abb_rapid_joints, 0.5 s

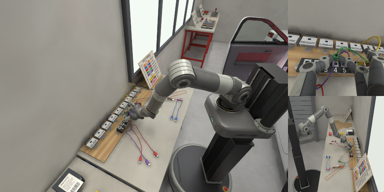R joints -20 60 -24 113 40 -41 105, 707 -127 103, 69 -43 -58, -42 -89 16, 13, tips 0 -20 176, 30 95 176, 0 16 178, -30 94 177. Torso joints 893. Base. Camera 528 639 951, 4 -76 -65, -100 -4 -1
MoveAbsJ [-20.3,59.7,-23.6,113.1,40.2,-40.7,105.2], vmax, fine, tool0;
g_MoveTo 13.1;
Set_thumb [0.0,-20.0,176.0];
Set_index [30.3,94.6,176.4];
Set_middle [0.0,16.4,177.6];
Set_ring [-30.3,93.7,176.5];
Set_torso [892.6];
Set_base [0.0,0.0,0.0];

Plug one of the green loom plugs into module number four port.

MoveAbsJ [-20.2,60.6,-23.0,112.0,39.8,-38.9,104.2], vmax, fine, tool0;
g_MoveTo 0.0;
Set_thumb [0.0,-12.3,173.1];
Set_index [30.3,94.5,176.6];
Set_middle [0.0,7.5,174.4];
Set_ring [-30.3,93.8,176.4];
